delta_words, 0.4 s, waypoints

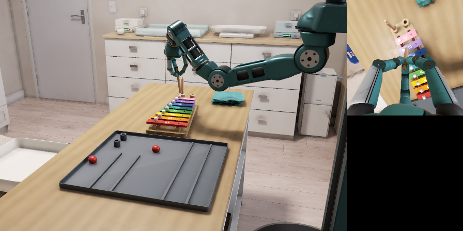R 18 387 1577, 12 95 28, 32 23 -92, 6, tips 0 -11 152, 10 5 152, -10 6 152. Base. Camera 1366, 0 35 93, 100 0 0

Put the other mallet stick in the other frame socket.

R right 52 down 23 away 76 tipaway 3 cw 8 tipright 2 close 6t500512494i484491490m516490490 B500500500
